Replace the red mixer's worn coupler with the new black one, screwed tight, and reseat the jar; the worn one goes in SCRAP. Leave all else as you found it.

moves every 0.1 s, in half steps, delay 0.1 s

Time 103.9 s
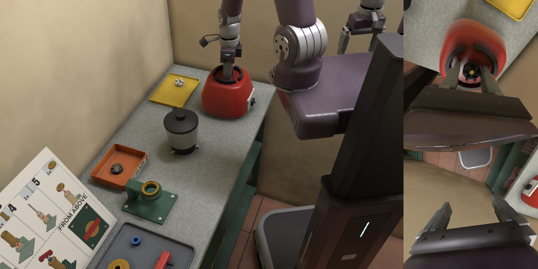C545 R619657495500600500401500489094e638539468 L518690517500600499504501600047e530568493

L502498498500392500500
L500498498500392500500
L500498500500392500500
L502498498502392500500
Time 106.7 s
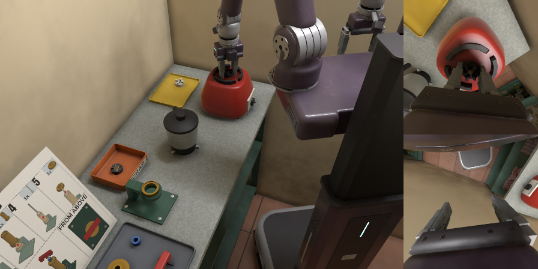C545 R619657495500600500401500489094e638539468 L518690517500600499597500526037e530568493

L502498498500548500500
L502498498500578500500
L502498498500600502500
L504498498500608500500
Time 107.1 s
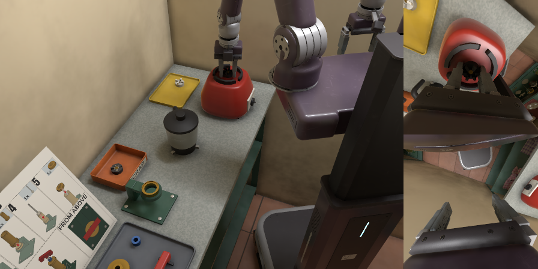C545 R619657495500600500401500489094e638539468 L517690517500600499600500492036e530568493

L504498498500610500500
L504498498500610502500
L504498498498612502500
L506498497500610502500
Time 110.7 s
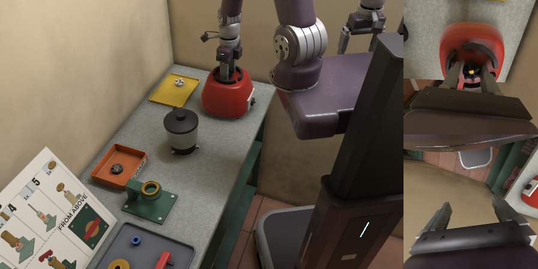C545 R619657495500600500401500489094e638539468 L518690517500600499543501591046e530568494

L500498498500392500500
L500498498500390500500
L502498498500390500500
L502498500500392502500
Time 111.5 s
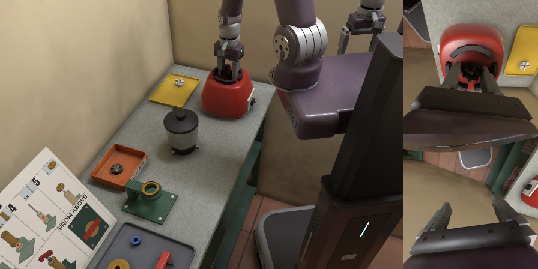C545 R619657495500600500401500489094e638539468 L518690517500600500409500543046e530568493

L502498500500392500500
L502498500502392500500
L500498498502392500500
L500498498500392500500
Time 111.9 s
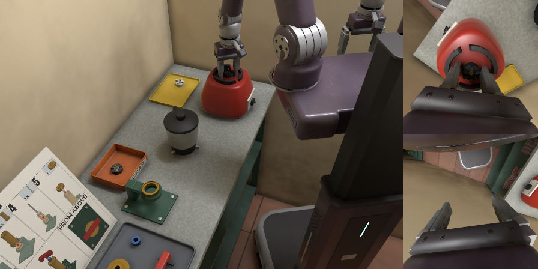C545 R619657495500600500401500489094e638539468 L518690517500600499406500466046e530568493

L502498498500390500500
L502498498502390500500
L502498498502392500500
L502498498502392500500
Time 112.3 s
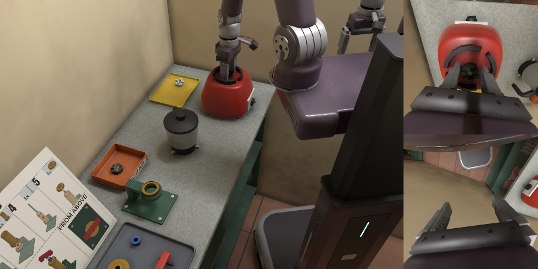C545 R619657495500600500401500489094e638539468 L518690517500600499458499409046e530568493

L502498498500392500500
L502498498500390500500
L502498500502390500500
L502498500502392500500
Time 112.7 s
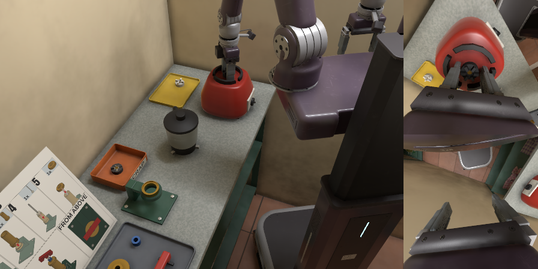C545 R619657495500600500401500489094e638539468 L518690517500600499535499406046e530568493

L502498498500394500500
L502498498500392500500
L502498498500390500500
L500498498502392500500
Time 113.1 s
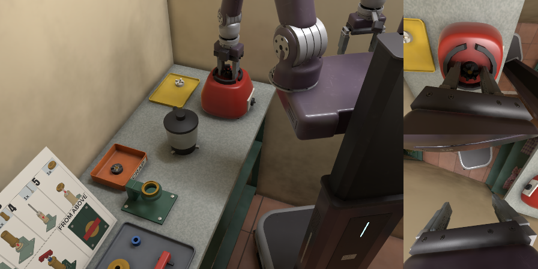C545 R619657495500600500401500489094e638539468 L518690517500600499586499449046e530568493

L500498498500396502500
L502498498500422502500
L502498498500452500460
L502498498500482500460
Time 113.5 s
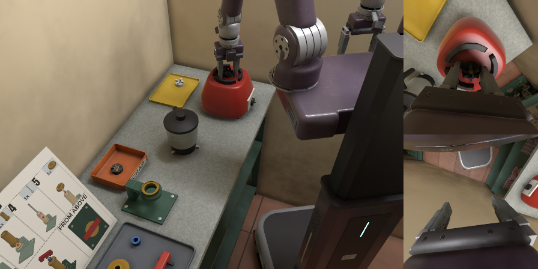C545 R619657495500600500401500489094e638539468 L518690517500600499598500521044e530568493

L502498498500504500463
L502498498500528500500
L502498498500550500500
L502498498500576500500
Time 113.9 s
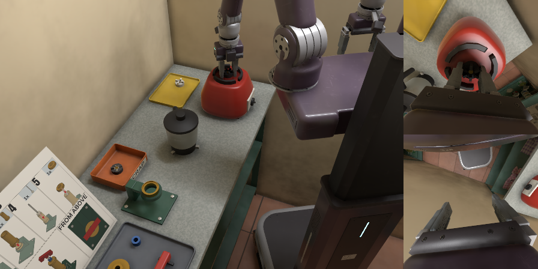C545 R619657495500600500401500489094e638539468 L518690517500600499599500513037e530568493

L502498498500598500500
L504500498500608500500
L504500498500604500500
L504500498500568500500
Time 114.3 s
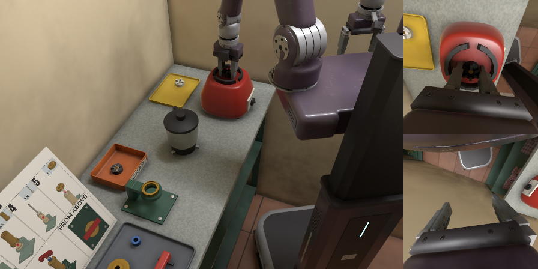C545 R619657495500600500401500489094e638539468 L517690517500600500584500446037e530568493

hold
L506498497500504500500
hold
L506498497500508500500
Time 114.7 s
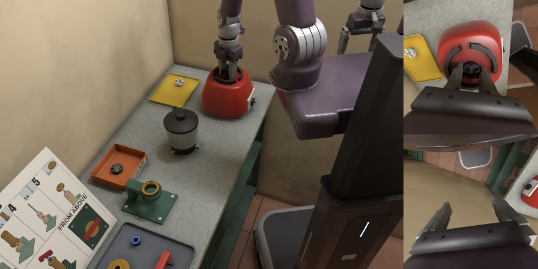C545 R619657495500600500401500489094e638539468 L517690517500600500571500430037e530568493

L506500497498544500500
L506500497498584500500
L506500497498608500500
L506500497498610500500
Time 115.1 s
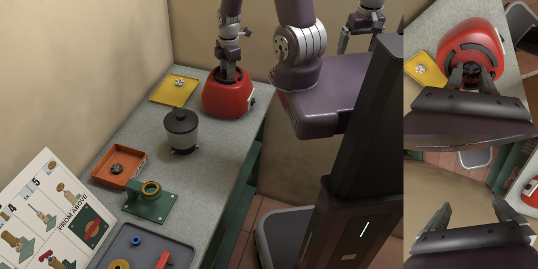C545 R619657495500600500401500489094e638539468 L517690517500600500537500407037e530568493

L505500495498610500500
L507500495498612500500
L507500495498614500500
L507500493498606500500
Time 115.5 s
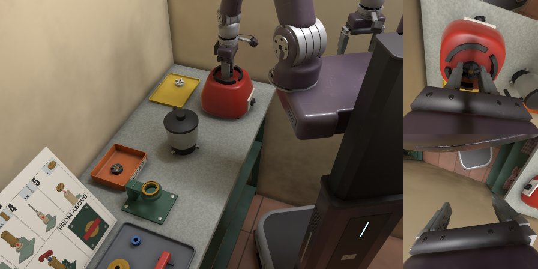C545 R619657495500600500401500489094e638539468 L517690517500600500468500405037e530568493

L505500493498578500500
L505500493498548500500
L505500491498532500500
L505500491498530502500
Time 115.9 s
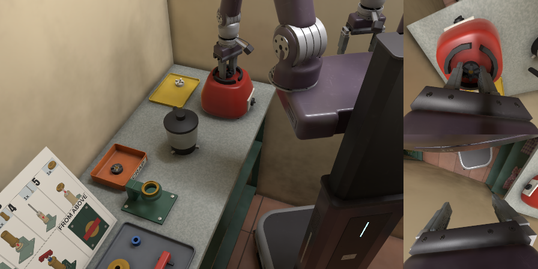C545 R619657495500600500401500489094e638539468 L517691518500600500421500438037e530568493

L505500491498530502500
L505498491498528500500
L505498491498528500500
L505498491498528500500
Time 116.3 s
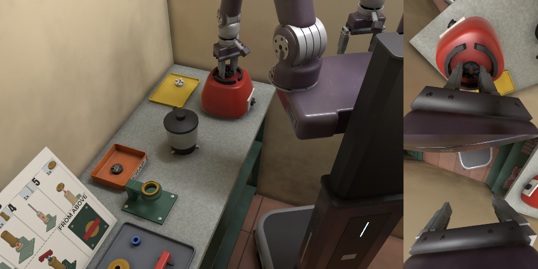C545 R619657495500600500401500489094e638539468 L517691518500600500409501459037e530568493

L505498491498528500500
L505498491498528502500
L505498491498528502500
L503498492496528502500
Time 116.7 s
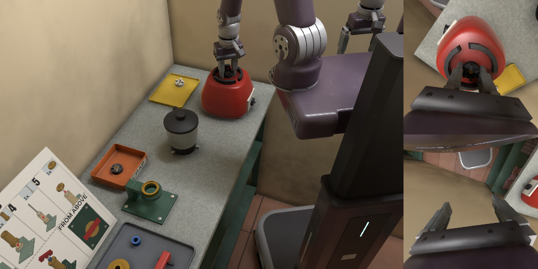C545 R619657495500600500401500489094e638539468 L517691518501600501402501479037e530568493

L503498492496530502500
L503498492498530502500
L503498492498530502500
L503498492498530502500
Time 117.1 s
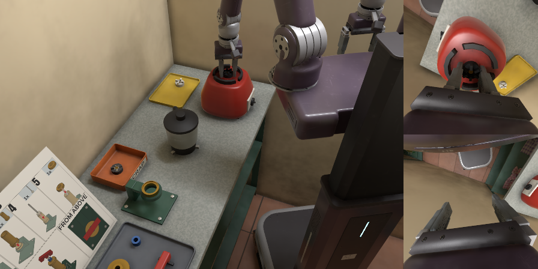C545 R619657495500600500401500489094e638539468 L517691518501600500400501497037e530568493

L503498492498530502500
L503498492498530502500
L503498492498530502500
L503498494498530500500
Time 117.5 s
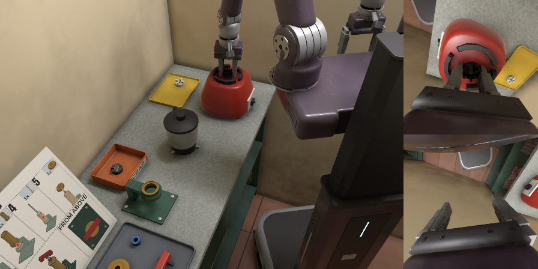C545 R619657495500600500401500489094e638539468 L518691517500600500402500519037e530568493

L502498498500494500500
hold
hold
hold
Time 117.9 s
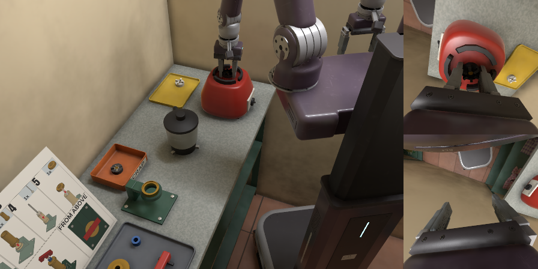C545 R619657495500600500401500489094e638539468 L517691517500600500402500520037e530568493

hold
L502498500500496500515
hold
hold
hold
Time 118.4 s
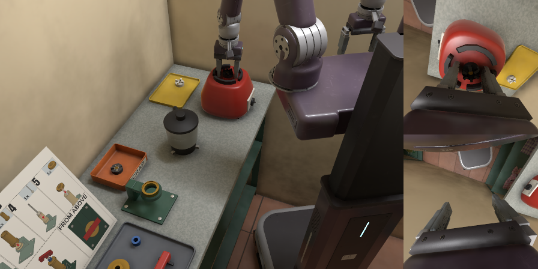C545 R619657495500600500401500489094e638539468 L518691517500600500402501519052e530568493

L502492500
L502476500
L497456494500496502530
L488436483498492500500
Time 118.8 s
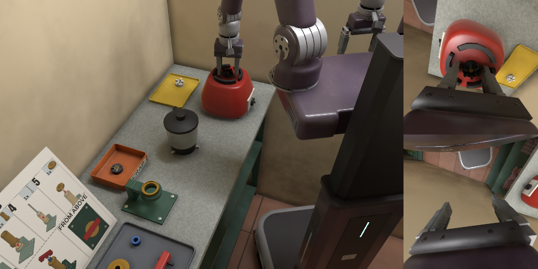C545 R619657495500600500401500489094e638539468 L518688517500600500402500518052e530567493

L472434467496488501540
L448464444494482501513
L428496427492478501500
L419512418490476499500
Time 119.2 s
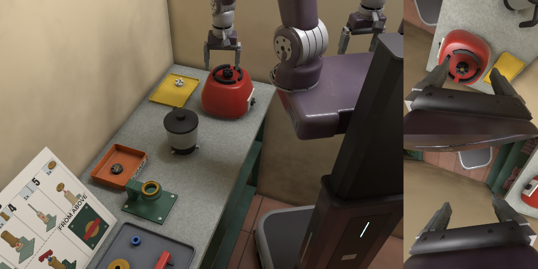C545 R619657495500600500401500489094e638539468 L512678511500600498400500510094e529559485

L419514418490476501500
L419514418492474501500
L423514417492476501500
L423512417490476501500
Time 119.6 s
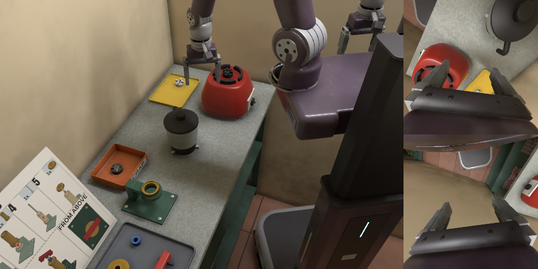C545 R619657495500600500401500489094e638539468 L493681493502600492401501490094e517561478

L423512419490476501500
L428514425490476501500
L439518433492480501500
L462522458494488501500
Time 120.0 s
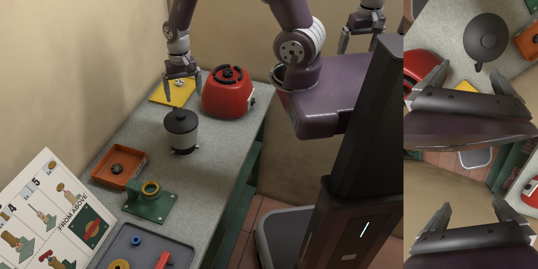C545 R619657495500600500401500489094e638539468 L477684477504599487404501474094e506565470

L485522480496494502500
L497514494498498502500
L500504498
hold
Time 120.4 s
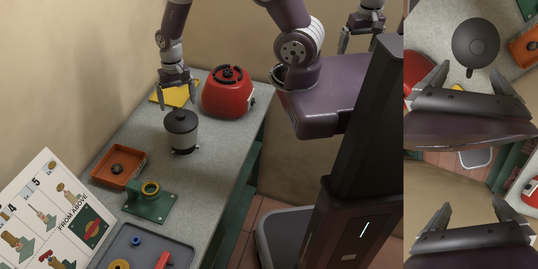C545 R619657495500600500401500489094e638539468 L474688474505599485405500470094e501570468

L502500498
hold
hold
hold
L499510506500500500497
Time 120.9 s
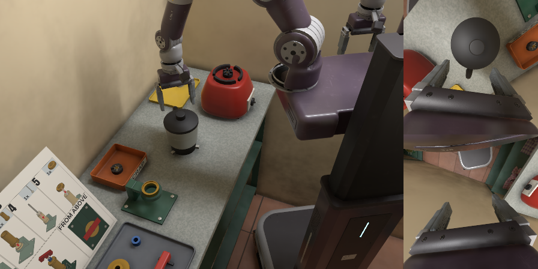C545 R619657495500600500401500489094e638539468 L474688473504599485405500470094e501570468

L495524511500500500487
L492538513
L493546511500500500482
L497554506
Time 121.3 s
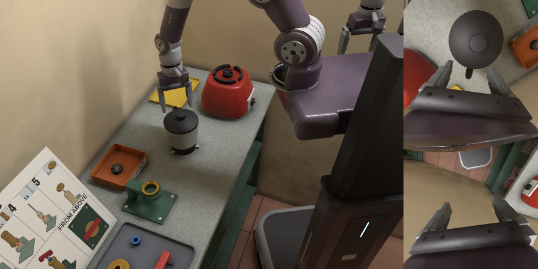C545 R619657495500600500401500489094e638539468 L473693475505599485405500470081e499574470

L502558502500500502487
L502550500
L504542498502498500493
L502530498
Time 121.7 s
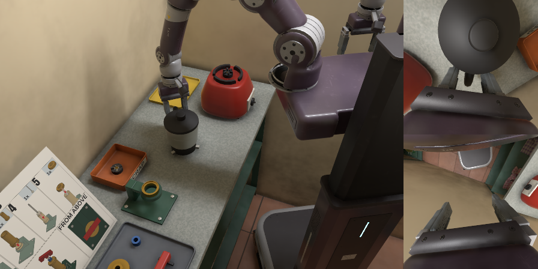C545 R619657495500600500401500489094e638539468 L472703477504599485405500470050e495584472

L502520500
L502508500
hold
L502498498
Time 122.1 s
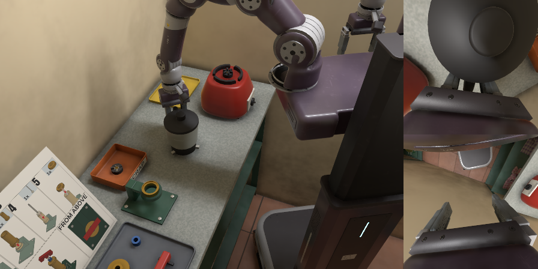C545 R619657495500600500401500489094e638539468 L472710476505599486405500469043e494588473

L502498498500502500460
L502498500500502500460
L502498500500500500471
hold
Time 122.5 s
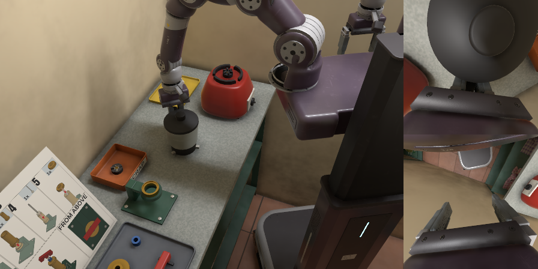C545 R619657495500600500401500489094e638539468 L472710476505599486405500470022e494588473

hold
hold
L502482500
L502466498
L502448498
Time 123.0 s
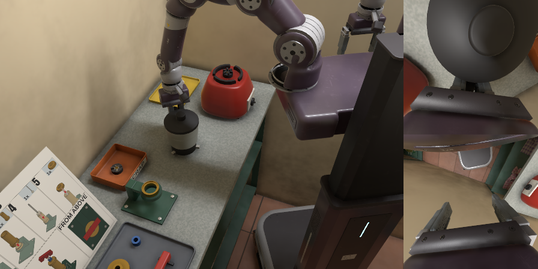C545 R619657495500600500401500489094e638539468 L472709477505599486405500470022e494588473

L504432498498500500500
L504412498
L504396498
L504390498
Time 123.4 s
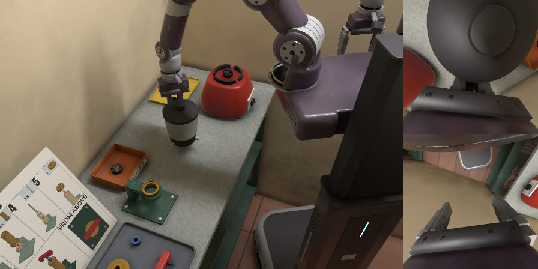C545 R619657495500600500401500489094e638539468 L472699476504599486405500470022e498576470

L504388501
L513392510
L525398523498504498500
L544422545498516498500
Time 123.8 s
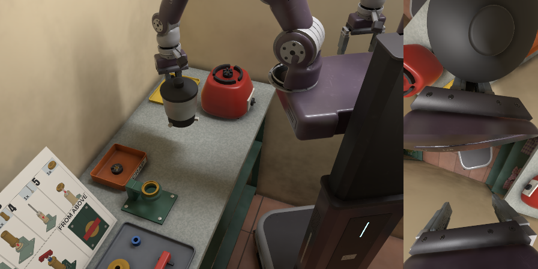C545 R619657495500600500401500489094e638539468 L473674477504599486405500469022e508561466

L561450565498528498500
L572472577498532500500
L577486581500530498500
L577494581500528498500
